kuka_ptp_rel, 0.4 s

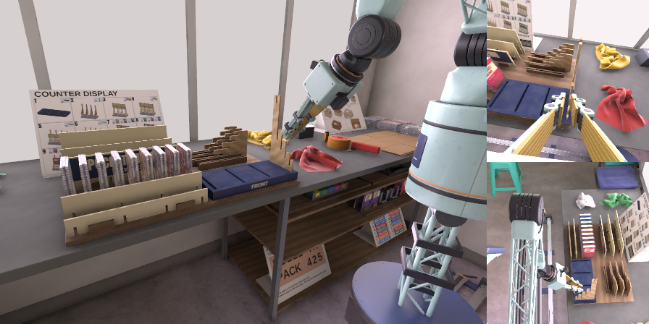R joints -53 43 138 78 -40 2, 534 309 176, 58 -29 -76, -46 -89 -1, 15. Torso joints 251. Base. Camera 306 1095 354, 42 -84 -34, -89 -46 4

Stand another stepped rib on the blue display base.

PTP_REL {A1 8.82, A2 -5.26, A3 -0.84, A4 -13.64, A5 16.98, A6 -2.35}
